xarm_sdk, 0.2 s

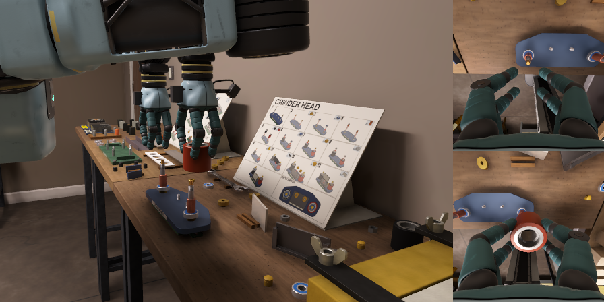R 379 -33 188, 1 -1 -100, 1 -100 1, 34, tips 20 -24 129, 19 26 131, -19 27 131, -19 -26 130. L 354 178 166, 0 0 -100, 1 -100 0, 31, tips 19 23 131, 19 -24 131, -19 -23 131, -19 22 131. Base. Camera 110 -666 334, 46 86 -21, 89 -46 3
right.set_servo_cartesian([379.3, -33.0, 188.2, 179.5, -0.5, 0.8])
right.set_gripper_position(260)
right.move_thumb(19.6, -24.2, 129.2)
right.move_index(18.6, 26.2, 130.6)
right.move_middle(-18.6, 26.8, 130.8)
right.move_ring(-18.6, -26.1, 130.5)
left.set_servo_cartesian([354.4, 177.6, 166.0, 180.0, -0.3, 0.4])
left.set_gripper_position(234)
left.move_thumb(18.6, 23.4, 131.2)
left.move_index(18.6, -23.5, 131.2)
left.move_middle(-18.6, -23.0, 131.1)
left.move_ring(-18.6, 22.5, 131.2)
base.move(0.0, 0.0, 0.0)

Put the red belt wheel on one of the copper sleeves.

right.set_servo_cartesian([372.5, -13.0, 178.7, 179.9, -0.5, 0.8])
right.set_gripper_position(149)
right.move_thumb(18.8, 7.6, 113.4)
right.move_index(18.6, -22.4, 98.2)
right.move_middle(-18.6, -22.6, 98.5)
right.move_ring(-18.6, 22.2, 99.1)
left.set_servo_cartesian([354.4, 177.9, 165.9, 179.9, -0.3, 0.4])
left.set_gripper_position(235)
left.move_thumb(18.6, 23.3, 131.2)
left.move_index(18.6, -23.7, 131.2)
left.move_middle(-18.6, -22.7, 131.1)
left.move_ring(-18.6, 22.2, 131.2)
